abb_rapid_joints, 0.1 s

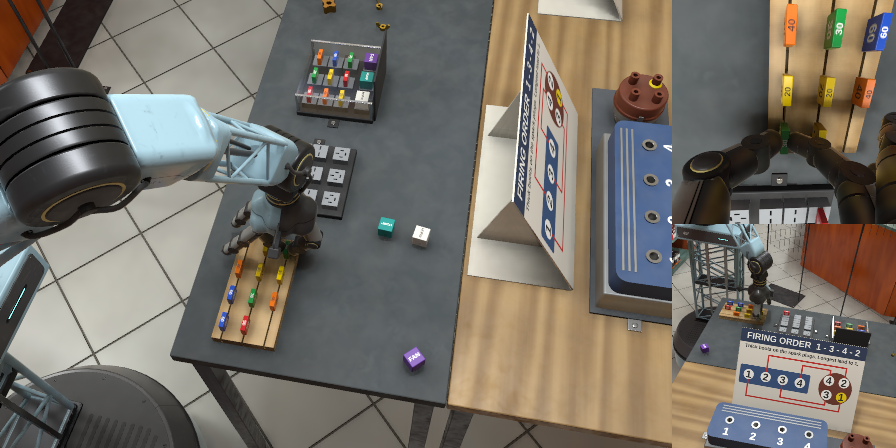R joints -19 50 31 108 -37 36 -109, 497 431 49, -8 -1 -100, -100 -4 8, 2, tips 0 -13 175, 30 106 171, 0 12 177, -30 106 171. Torso joints 552. Camera 795 -154 1177, -17 49 -85, 97 24 -5
MoveAbsJ [-19.2,49.8,31.4,108.1,-36.6,36.3,-109.3], vmax, fine, tool0;
g_MoveTo 2.4;
Set_thumb [0.0,-13.2,174.9];
Set_index [30.3,106.4,171.4];
Set_middle [0.0,12.4,176.8];
Set_ring [-30.3,105.5,171.5];
Set_torso [551.9];

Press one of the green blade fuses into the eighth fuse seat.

MoveAbsJ [-18.8,49.1,31.9,108.4,-36.3,36.8,-109.5], vmax, fine, tool0;
g_MoveTo 0.0;
Set_thumb [0.0,6.1,165.0];
Set_index [30.3,106.8,170.8];
Set_middle [0.0,-18.1,160.1];
Set_ring [-30.3,101.5,173.5];
